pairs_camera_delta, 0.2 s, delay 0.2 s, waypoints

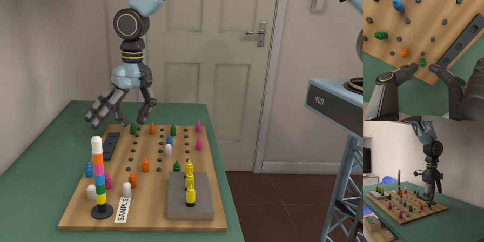R -149 -7 946, -5 93 38, -85 16 -51, 27, tips 0 -26 176, 30 125 157, 0 24 178, -30 124 157. Camera 425, 3 -92 -39

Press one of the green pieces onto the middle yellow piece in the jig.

position x=+0 y=+19 z=+7 rotation rx=+0.3 ry=-0.1 rz=+0.0 grip=-11 thumb thumb_x=+0 thumb_y=+5 thumb_z=+0 index index_x=+0 index_y=-1 index_z=+1 middle middle_x=+0 middle_y=-7 middle_z=+0 ring ring_x=+0 ring_y=+0 ring_z=+1
